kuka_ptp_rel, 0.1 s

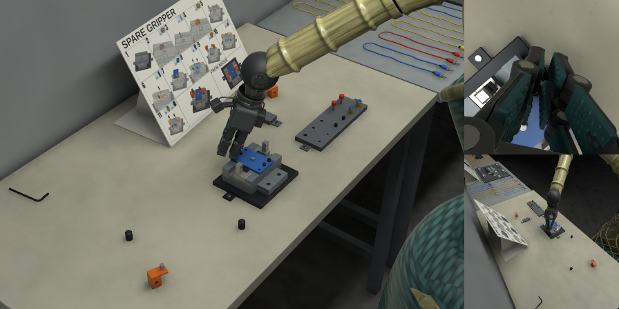R joints 133 39 26 105 -61 -37 1, 784 -274 86, 23 18 -96, 60 -80 0, 8. Torso joints 613. Base. Camera -110 747 1164, 51 -59 -63, -75 -66 0

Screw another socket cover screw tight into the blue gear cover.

PTP_REL {A1 1.45, A2 -3.46, A3 -3.31, A4 0.49, A5 0.14, A6 2.54, A7 10.18}
GRIP(0.0)
